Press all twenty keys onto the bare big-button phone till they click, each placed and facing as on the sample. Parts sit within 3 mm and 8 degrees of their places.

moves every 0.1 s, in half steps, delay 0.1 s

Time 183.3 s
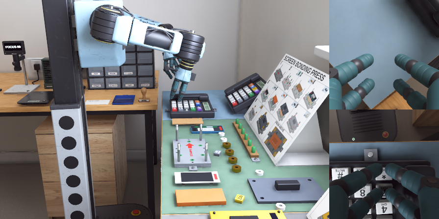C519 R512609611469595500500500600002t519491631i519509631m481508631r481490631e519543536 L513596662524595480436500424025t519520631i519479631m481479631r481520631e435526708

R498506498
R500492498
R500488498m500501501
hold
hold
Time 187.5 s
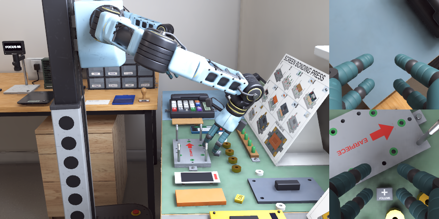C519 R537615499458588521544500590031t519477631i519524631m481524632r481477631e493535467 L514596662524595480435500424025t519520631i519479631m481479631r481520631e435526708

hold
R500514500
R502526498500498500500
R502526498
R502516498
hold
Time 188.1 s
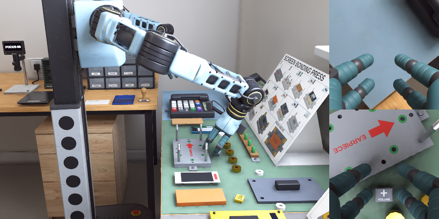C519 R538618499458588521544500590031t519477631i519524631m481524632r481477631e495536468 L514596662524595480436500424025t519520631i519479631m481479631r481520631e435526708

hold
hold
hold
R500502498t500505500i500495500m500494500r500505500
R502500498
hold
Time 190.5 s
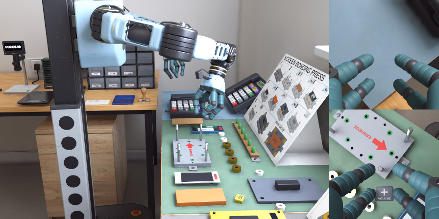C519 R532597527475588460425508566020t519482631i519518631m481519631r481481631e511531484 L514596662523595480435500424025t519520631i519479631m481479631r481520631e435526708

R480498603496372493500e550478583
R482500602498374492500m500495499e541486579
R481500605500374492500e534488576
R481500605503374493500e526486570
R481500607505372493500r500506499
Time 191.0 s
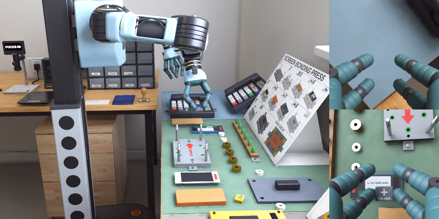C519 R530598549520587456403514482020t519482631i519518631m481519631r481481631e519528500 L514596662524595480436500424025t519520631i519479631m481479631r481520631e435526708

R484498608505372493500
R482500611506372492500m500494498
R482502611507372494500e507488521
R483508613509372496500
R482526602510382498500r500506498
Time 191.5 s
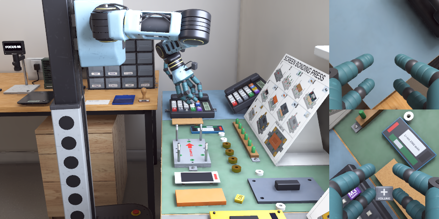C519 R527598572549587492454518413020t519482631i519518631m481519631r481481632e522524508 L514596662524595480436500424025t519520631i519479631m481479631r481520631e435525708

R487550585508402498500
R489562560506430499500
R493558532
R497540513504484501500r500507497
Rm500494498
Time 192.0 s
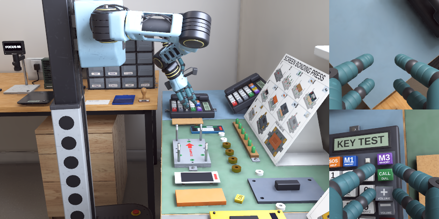C519 R525608586548586519500521402020t519482631i519518631m481519631r481481632e522527511 L514596662524595480435500424025t519520631i519479631m481479631r481520631e435526708

hold
hold
Rm500493498
hold
hold
Rm500492498r500507498
R499500496
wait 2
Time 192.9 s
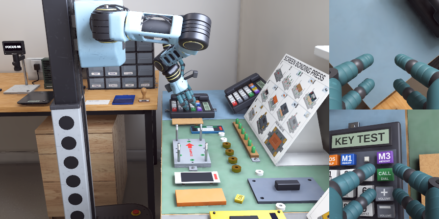C519 R526609585547586519499522403020t519482631i519518631m481519631r481482631e522528510 L514596662524595480436500424025t519520631i519479631m481479631r481520631e435526708

hold
R497500497501502494500
R497502497500502490500m500492498
hold
hold
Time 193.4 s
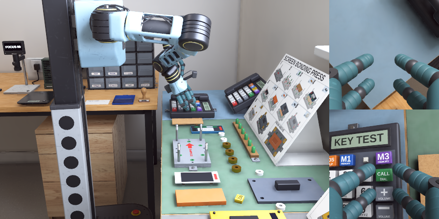C519 R525609585550585519499522403020t519482631i519518631m481519631r481482631e522529510 L514596662524595480435500424025t519520631i519479631m481479631r481520631e435526708

hold
Rr500508498
hold
Rm500491497
Rt500495500i500506500m500498498r500502498
R498500498500502498500m500499498r500501498
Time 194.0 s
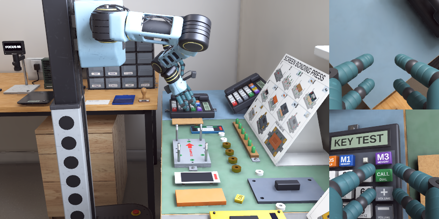C519 R525610585551584519500522402020t519482631i519518631m481518631r481481631e522529511 L514596662524595480435500424025t519520631i519479631m481479631r481520631e435526708

Ri500505500m500500498r500500498
Rt500498500m500500499r500500499
Rm500500499r500499500
Rm500501500r500499500
R500492498m500502500r500498500
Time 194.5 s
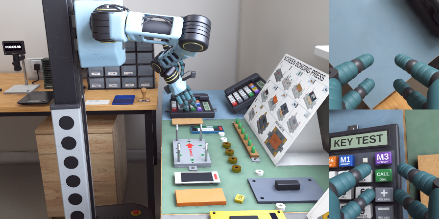C519 R525610585552584518499522402031t519477631i519524631m481520630r481480630e522529512 L514596662524595480436500424025t519520631i519479631m481479631r481520631e435526708

R499478496m500503501r500498501
R500452482500504502500r500497501
R504418456500514502500r500498501
R510410418498530500500
R514424382496544501500
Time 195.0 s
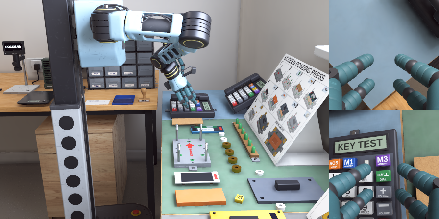C519 R526601582552584516495522403031t519477631i519524631m481522631r481477631e521523505 L514596662524595480435500424025t519520631i519479631m481479631r481520631e435526708

R518454354492554502500
R519476340493560504500
R522490335493564504500
R520498334493564504500
R520500334493566504500
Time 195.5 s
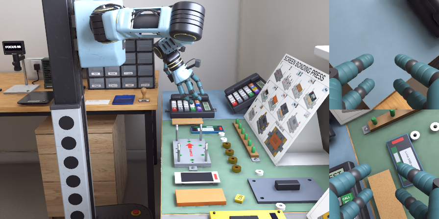C519 R529593555552585496463519409031t519477631i519524631m481523631r481477631e514519487 L514596662524595480435500424025t519520631i519479631m481479631r481520631e435526708

R519500332493566506500
R519500332493566506500
R521500331493564506500
R519500332495564507500
R519500330495566507500
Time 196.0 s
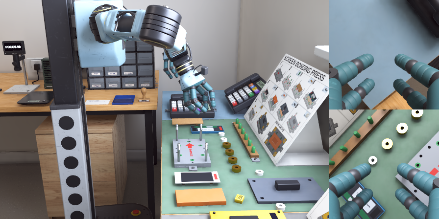C519 R534593522542586472427514433031t519477631i519524631m481523631r481477631e495520467 L514596662524595480435500424025t519520631i519479631m481479631r481520631e435526708

R519500330495566507500
R519500330495566507500
R519500330497566507500
R519500330497566507500
R519500330497566507500
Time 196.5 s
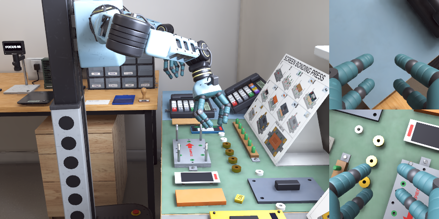C519 R537593488521588456404509472031t519477631i519524631m481523631r481477631e476524457 L514596662524595480435500424025t519520631i519479631m481479631r481520631e435526708

R519498330497566507500
R519500330499566506500
R519506332499566506500
R519524340501562506500
R516554353501558506500
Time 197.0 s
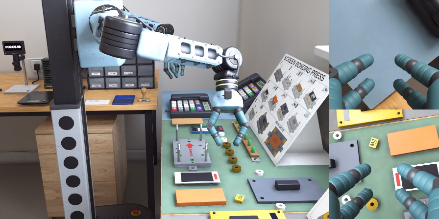C519 R541594450492588454402502522031t519477631i519524631m481523631r481477631e476524457 L514596662524595480436500424025t519520631i519479631m481479631r481520631e435526708

R514586380501546504500
R508614416498532500500e580520537
R503606452498518498500
R501570477
hold
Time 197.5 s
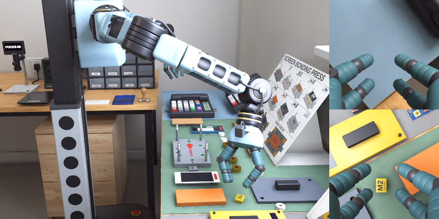C519 R543611431477588459411499546031t519477631i519524631m481523631r481477631e488527463 L514596662524595480436500424025t519520631i519479631m481479631r481520631e435526708

hold
hold
hold
R498500500
hold
hold
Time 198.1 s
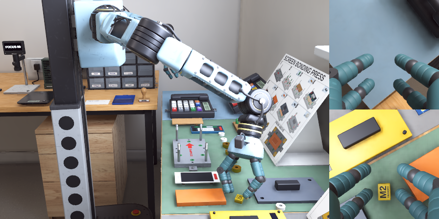C519 R543615430478588459412500547031t519477631i519524631m481523631r481477631e490528464 L514596662524595480435500424025t519520631i519479631m481479631r481520631e435526708

R497500503
hold
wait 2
R500512500500498500500
R500524498500496500500t500502499i500497499m500497499r500503499
R500524498t500503500i500497500m500498500r500503500
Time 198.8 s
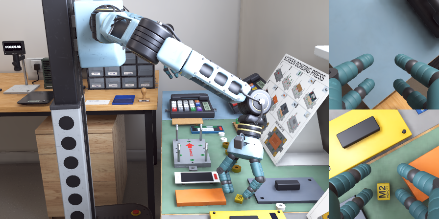C519 R543616430478588459412500547031t519477631i519524631m481523631r481477631e491529464 L514596662524595480436500424025t519520631i519479631m481479631r481520631e435526708

Rt500502500m500498500
R498504500i500498500m500498500r500502500
Rt500501500m500499500r500502500
Rt500502500i500498500m500498500r500503500
hold
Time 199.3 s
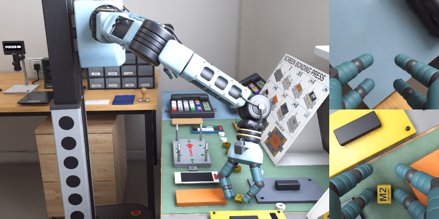C519 R543618430479588458411500546025t519479631i519521631m481520630r481479631e491529465 L514596662524595480436500424025t519520631i519479631m481479631r481520631e435526708

Ri500498500m500498500
R498500502t500501500i500498500m500498500r500504500
Rt500502500i500498500m500498500
Rr500504499
R498500500i500498500m500498500r500504499
Rt500502500
Ri500498500m500498500
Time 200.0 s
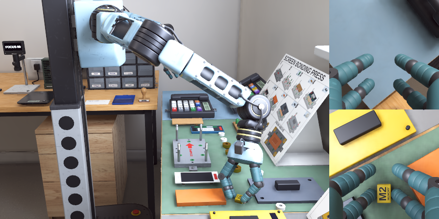C519 R544618430479588458411500546018t519483631i519517631m481517630r481483630e491529465 L514596662524595480435500424025t519520631i519479631m481479631r481520631e435526708

Rr500503500
R498496500t500501500i500498500m500498500
R498488500m500497500
R499472504
R498438525500498502500
R494408555500496502500
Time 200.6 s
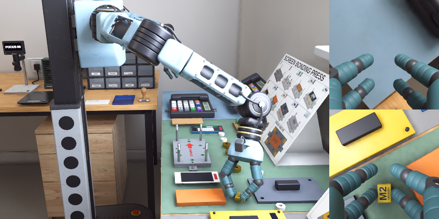C519 R544615431478588458411500546014t519485631i519514631m481516631r481484631e489528464 L514596662523595480436500424025t519520631i519479631m481479631r481520631e435526708

R493408596501492504500m500498499r500503499
R490428627501490504500
R489458650502488508500
R491478660504486507500
R490492664504486507500
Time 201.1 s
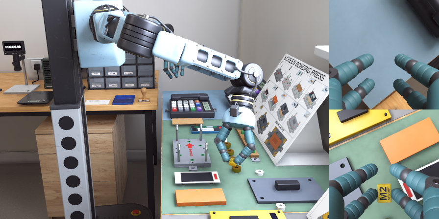C519 R543601455479588457408497539014t519485631i519514631m481517631r481484631e485524461 L514596662524595480436500424025t519520631i519479631m481479631r481520631e435526708

R488498665504486507500e551494527
R486500665504486507500e562494537
R488500665504486507500e572494547
R488500665504488507500e577496558
R489500667504488507500e581498568
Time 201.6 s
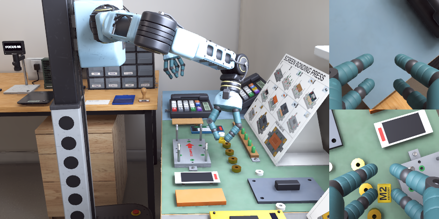C519 R541601488480588456405493529014t519485631i519514631m481517631r481484631e497523468 L514596662524595480436500424025t519520631i519479631m481479631r481520631e435526708

R489500667504488507500e582502580
R487500667504486507500e582506590
R487500667504486507500e578512601
R486500665504486507500e572512607
R488500665504486507500e565514616
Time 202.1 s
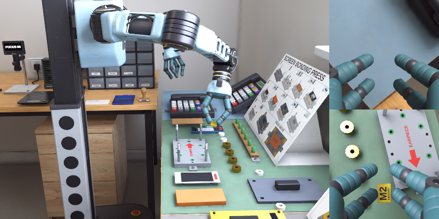C519 R540601521480587455403488520014t519485631i519514631m481517631r481484631e513524486 L514596662524595480436500424025t519520631i519479631m481479631r481520631e435526708

R488502665504486507500e558518626
R489502667502486508500e550520636 Le502502500
R487500667502486508500e536522641
R487502667502486508500e526524648 Le500506500
R487500667504486507500e512522653
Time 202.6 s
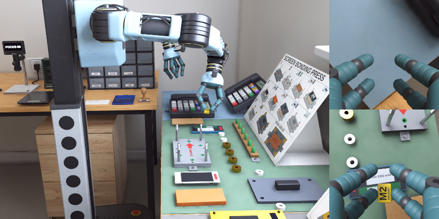C519 R538601555480586454402483511014t519485631i519514631m481517631r481484631e523528513 L514596662524595480436500424025t519520631i519479631m481479631r481520631e435525708

R487504667503486505500
R488508663503488505500
R488522646503488505500
R489536622503490503500
R490542580
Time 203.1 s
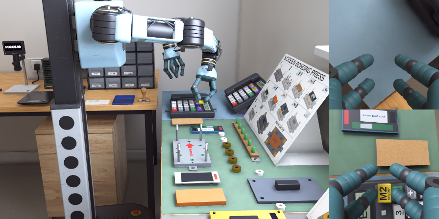C519 R537604586480586453402478502014t519485631i519514631m481517631r481484631e519534544 L514596662523595480436500424025t519520631i519479631m481479631r481520631e435526708

R493538541502496500500
R497524513
hold
hold
hold
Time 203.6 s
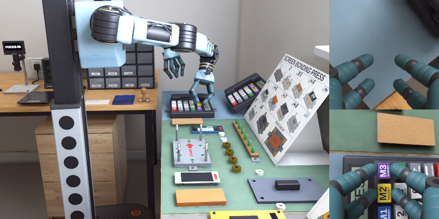C519 R537609591480586453402478500014t519485631i519514631m481517631r481484631e516538551 L514596662524595480435500424025t519520631i519479631m481479631r481520631e435526708

hold
R498500498
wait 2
R498502498498500502500
R498504498497500505500
R498506498
hold
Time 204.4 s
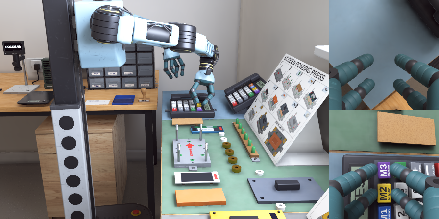C519 R537609591479585452403476501014t519485631i519514631m481516631r481484631e515539553 L514596662524595480435500424025t519520631i519479631m481479631r481520631e435526708

hold
R497500497
hold
hold
hold
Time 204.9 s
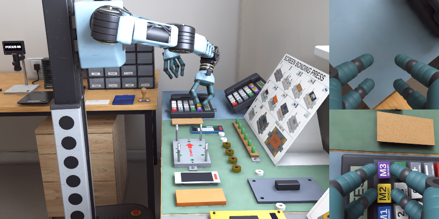C519 R536610591478585452403476501014t519485631i519514631m481516630r481484631e514539553 L514596662524595480435500424025t519520631i519479631m481479631r481520631e435526708

hold
Rr500502500
Rt500498500i500503500m500501500r500499500
Rt500496500i500505500m500504500r500497500
Rt500495501i500506501m500504501r500496500
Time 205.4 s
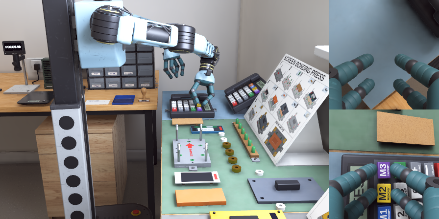C519 R536610591478585452403476501017t519483631i519516631m481517630r481482631e515539553 L514596662524595480435500424025t519520631i519479631m481479631r481520631e435526708

Rt500496500m500505501
Rt500498500
R499486496i500501500r500497500
R499474496
R500468498m500499500e503478497
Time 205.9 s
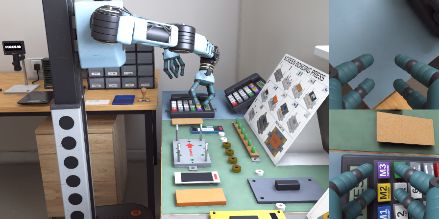C519 R537608591479585452403476501025t519479631i519520631m481521631r481479631e515538553 L514596662524595480436500424025t519520631i519479631m481479631r481520631e435526708

R498474498m500499500
R498484498r500501500
Rr500501500
R497496497
hold
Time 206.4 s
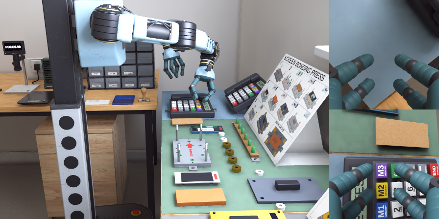C519 R537605591479585452403476501025t519479631i519520631m481520631r481479631e516536552 L514596662524595480436500424025t519520631i519479631m481479631r481520631e435525708

hold
hold
R493498497503532495500t500505500i500495500m500495500r500504500
R490500494506564488500
R486500493509590484500t500505500i500495500m500495500r500504500
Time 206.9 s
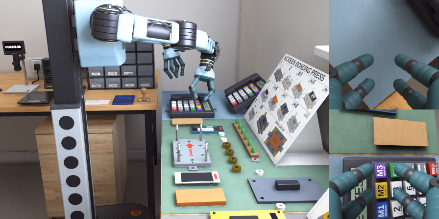C519 R536605592475586456403478513019t519483631i519517631m481518631r481482631e517536550 L514596662524595480435500424025t519520631i519479631m481479631r481520631e435525708

R484500493506598482500t500505500i500495500m500495500r500504500e525500431
R485498497504600483500t500505500i500495500m500495500r500504500e521500430
R484498502502602481500t500505500i500495500m500495500r500504500e519496432
R484498504500600482500t500504500i500496500m500496500r500504500e515498433
R486498503498598482500r500504500e512498438
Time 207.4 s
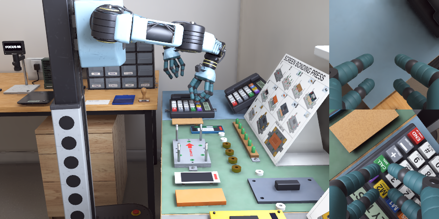C519 R533605592465591480432489572005t519490631i519511631m481511631r481487631e521536535 L514596662524595480435500424025t519520631i519479631m481479631r481520631e435526708

R489498505494592485500t500503499i500495498m500495498r500504499e506500447
R491500506495586487500t500508496i500487494m500487494r500512495e505500458
R491502506493572489500t500499500i500499500m500500501r500501500e503498469
R493502506494560491500t500498501i500503501m500503501
R495506503494550493500m500504502
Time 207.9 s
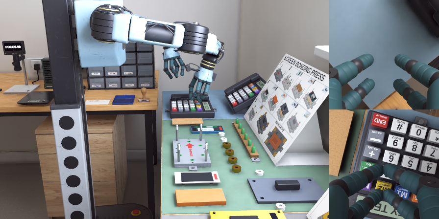C519 R531606594467594496481497598000t519491630i519507630m481507630r481491630e522535526 L514596662524595480435500424025t519520631i519479631m481479631r481520631e435526708

R497510503495542495500i500502501r500499501
R496516501497528497500
R498520498498514498500
R498518498
R500514498
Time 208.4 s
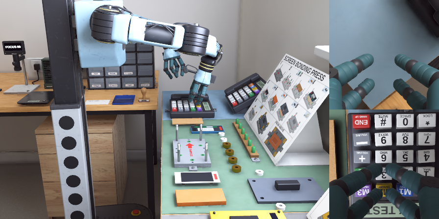C519 R531608595469595500500500600003t519491631i519509631m481509631r481490631e522536525 L514596662524595480435500424025t519520631i519479631m481479631r481520631e435526708

hold
hold
hold
hold
R498514498r500501500
R498522498
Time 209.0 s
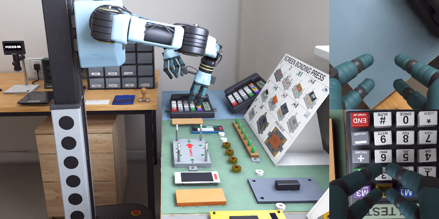C519 R531609595470595500501500600003t519491631i519509631m481509631r481490631e522537525 L514596662524595480436500424025t519520631i519479631m481479631r481520631e435526708

hold
R498516498
R500496498
R495478495r500502501
R473472481m500502501e504482470
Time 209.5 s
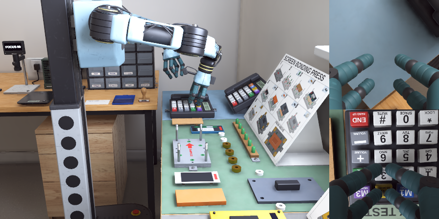C519 R531609595470595500501501600003t519491631i519509631m481509631r481490631e522537525 L514596662524595480436500424025t519520631i519479631m481479631r481520631e435526708

R447476467m500501500e503480452
R426490453r500499500
R421504450m500499500r500499500
R442512462
R468518478
